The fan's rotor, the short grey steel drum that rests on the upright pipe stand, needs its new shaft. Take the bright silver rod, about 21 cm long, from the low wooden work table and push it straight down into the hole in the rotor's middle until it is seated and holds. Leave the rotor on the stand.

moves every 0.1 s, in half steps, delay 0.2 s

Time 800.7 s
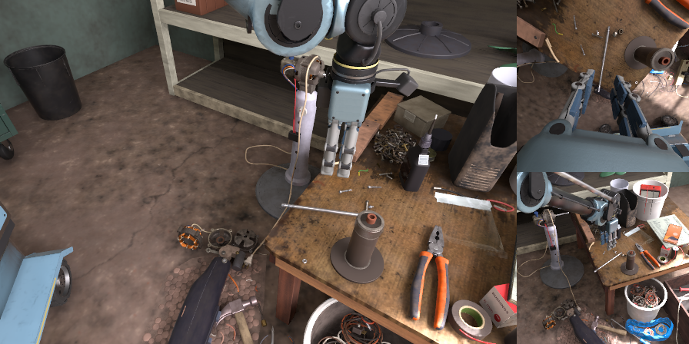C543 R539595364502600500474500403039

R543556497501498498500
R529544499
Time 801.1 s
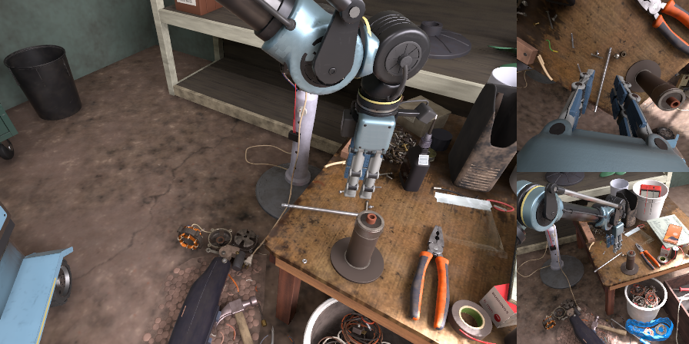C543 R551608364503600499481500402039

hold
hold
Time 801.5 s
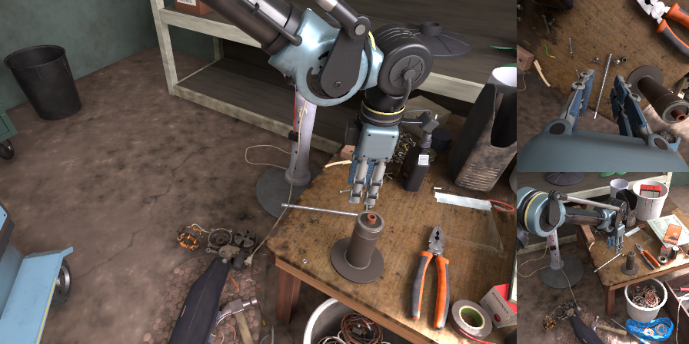C543 R553613364504600500481500402039

hold
R500500500500500500484
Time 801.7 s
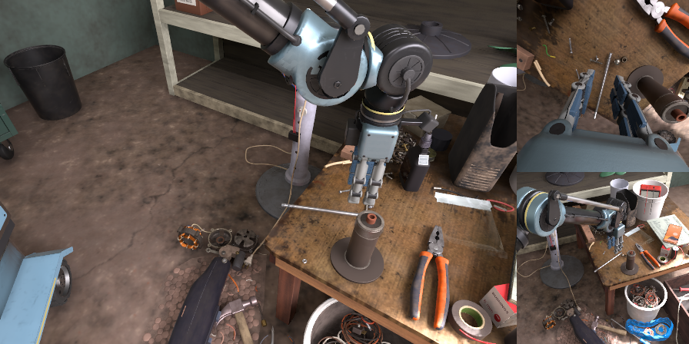C543 R553613363504600500481500402039

R499508498
R498518494
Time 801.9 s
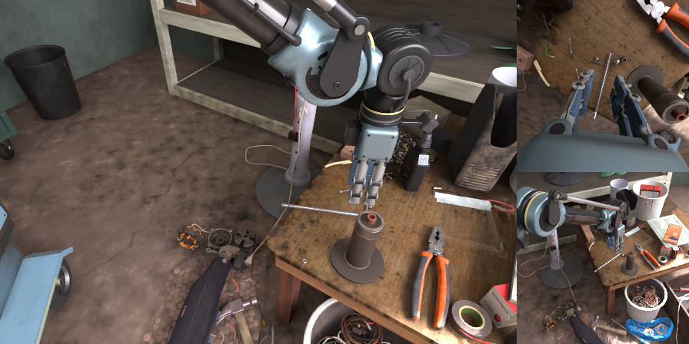C543 R553613363504600500481500402039

R497536490501498502500
R497548490
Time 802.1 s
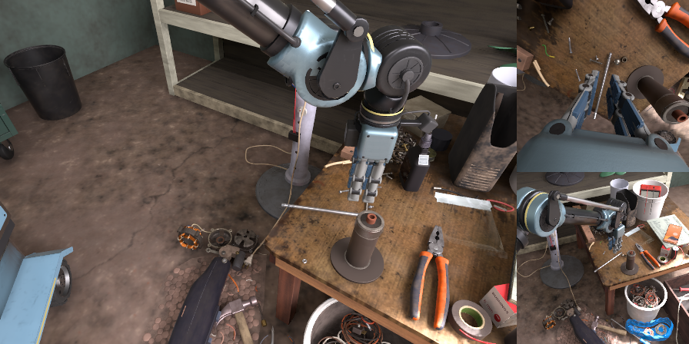C543 R553614363504600499481500402023

R498552492501498502500
R499548496
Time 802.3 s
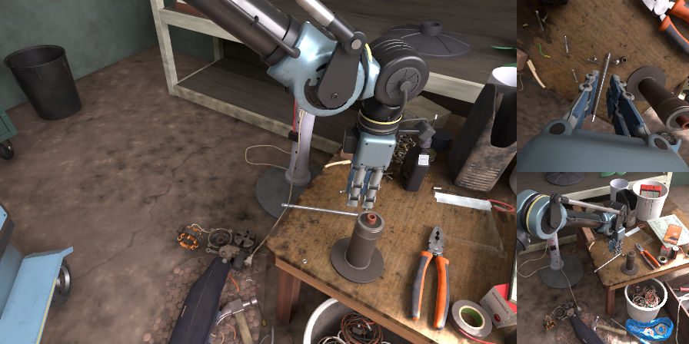C543 R553618362503600500481500402023

R499540498
R499532498
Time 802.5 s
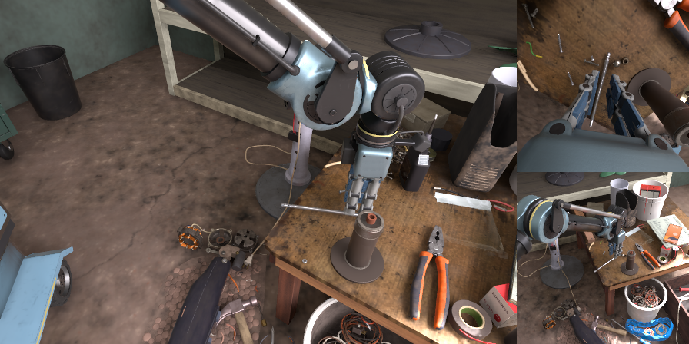C543 R553622362503600500482500402023

R499520498
R499514498
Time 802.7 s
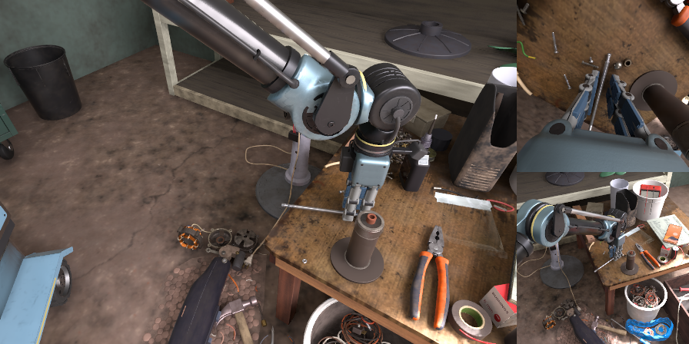C543 R552627362503600500482500402023

hold
hold
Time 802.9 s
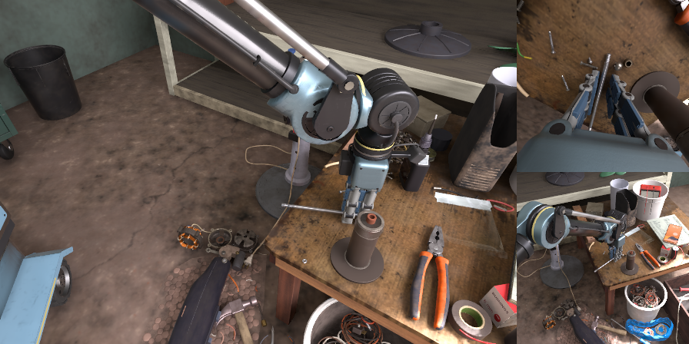C543 R552628361502600500482500402023

hold
R500508500500500500490
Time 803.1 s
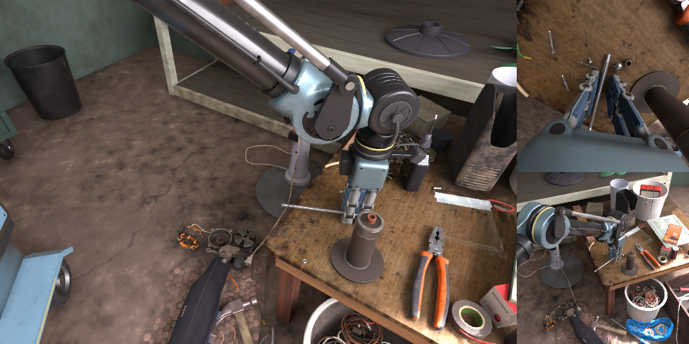C543 R552628361502600499482500402023

R500506500500500500490
R501506502499500498490
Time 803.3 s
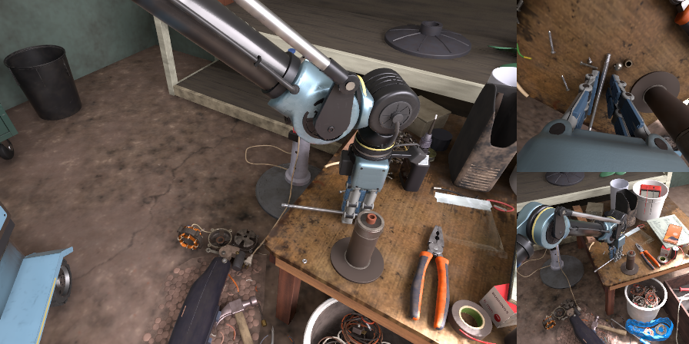C543 R552628361502600499482500402023

R501504502501500498494
R501504502502500499495
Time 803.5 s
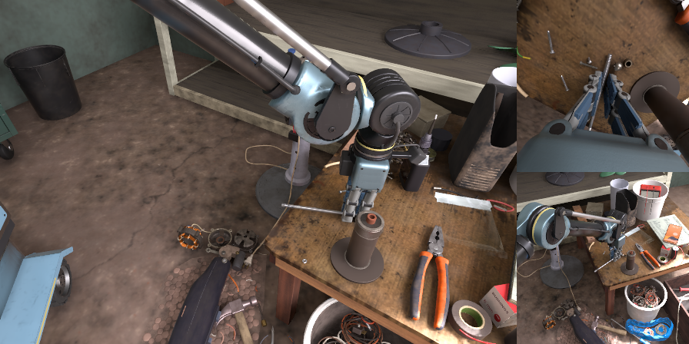C543 R552628361502600499482499402011

hold
hold
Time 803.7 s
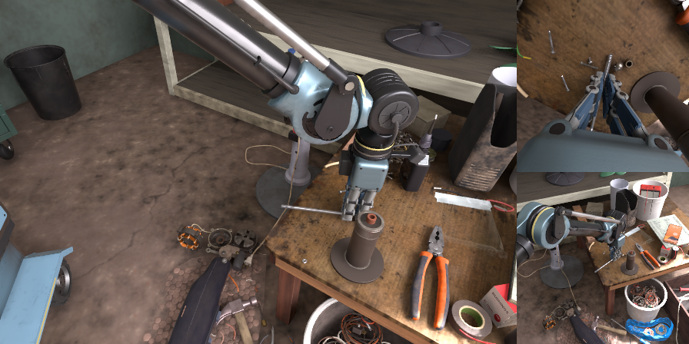C543 R552628362502600499482500402008

R502488499
R501468498499500498500
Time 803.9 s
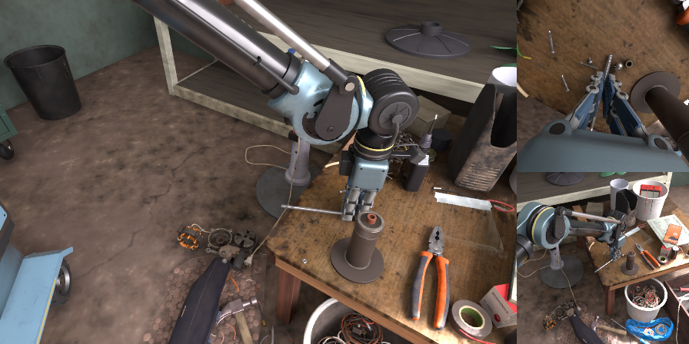C543 R552628362502600499482500402007

R504438493498502494500
R505414488497504490500
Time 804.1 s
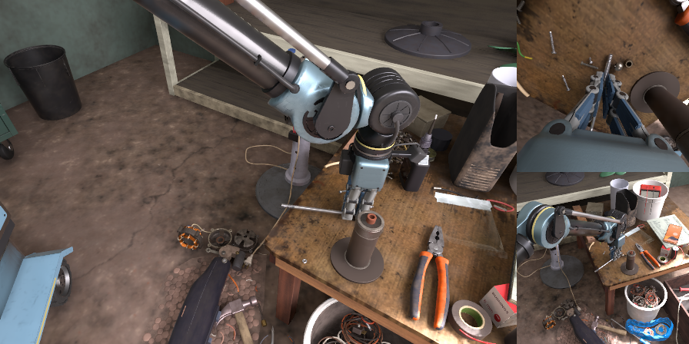C543 R553628362502600500482500402007

R506398482495508483500
R506392476496512476500
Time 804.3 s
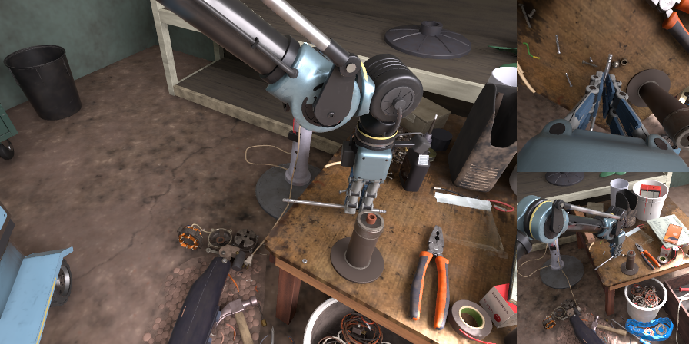C543 R553620361505600499481500402007

R504392470494514469500
R504396468491514467500
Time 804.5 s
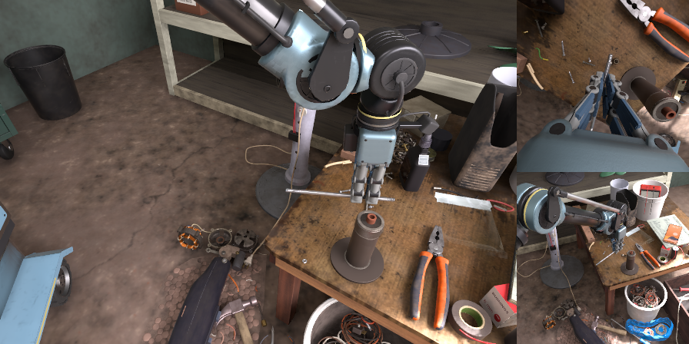C543 R553610359512599497478499402007

R501406471491514465500
R499414471491516465500
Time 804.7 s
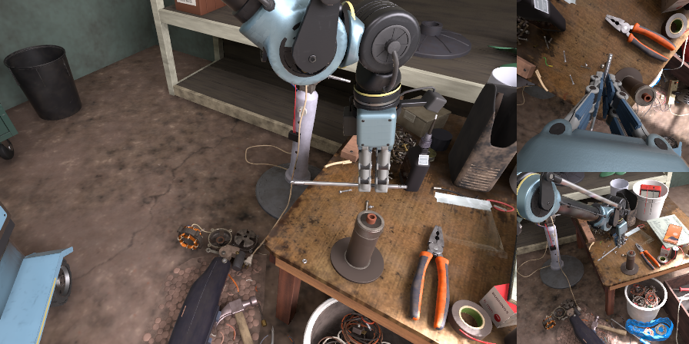C543 R554599356522597494473500404007

R495422472490516463500
R491426473490516463500
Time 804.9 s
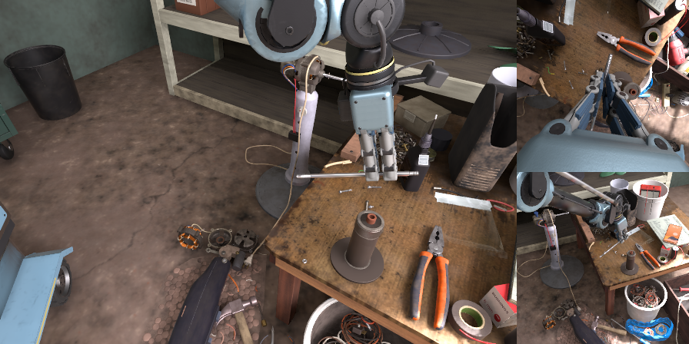C543 R554590353533594489469500405007

R489432474490514463500
R487438474490514463500
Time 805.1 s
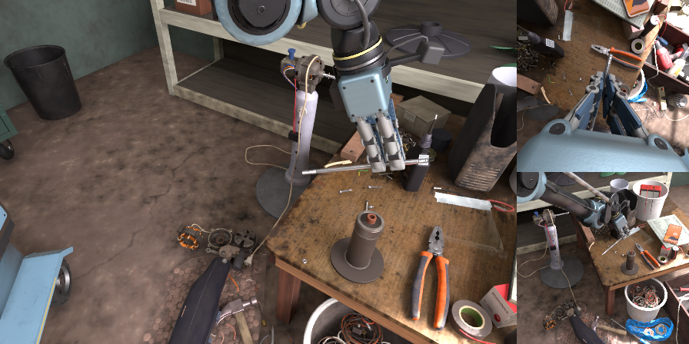C543 R553582350544588484464502407007

R484444477491516465500
R482450478491516465500
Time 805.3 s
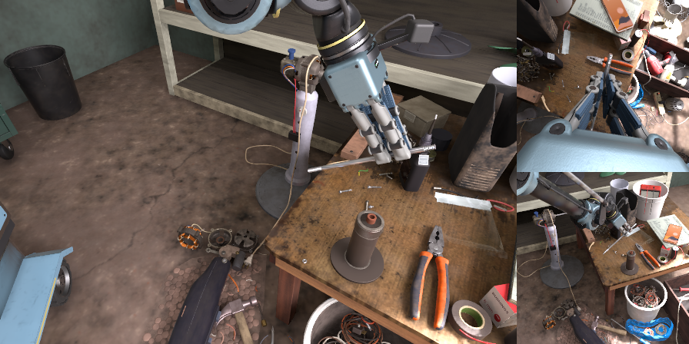C543 R552575348554581479460504409007

R480454480490516463500
R480458480490516463500
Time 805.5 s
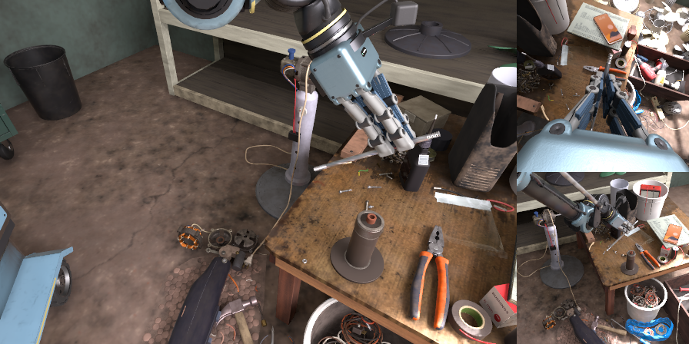C543 R550569345563573474455506411007

R479464483491516465500
R477470483491516465500
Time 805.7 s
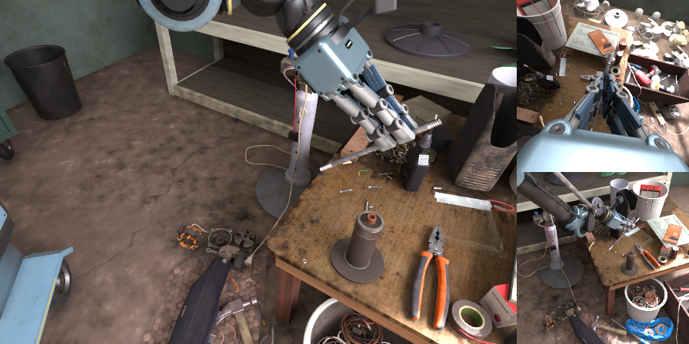C543 R548565344570564468452509413007

R475474484490516463500
R476478486490516463500
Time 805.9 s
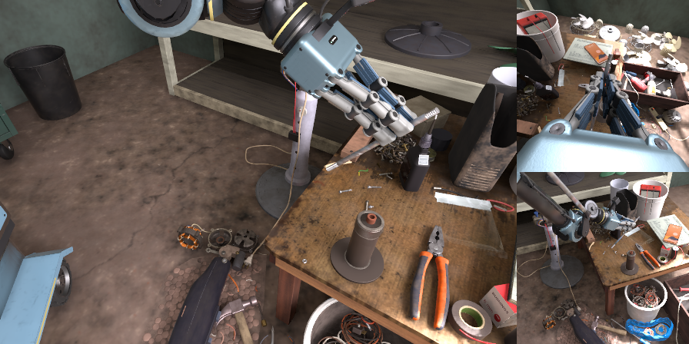C543 R546561342575554462449513415007

R476484488491516465500
R476492488491516465500
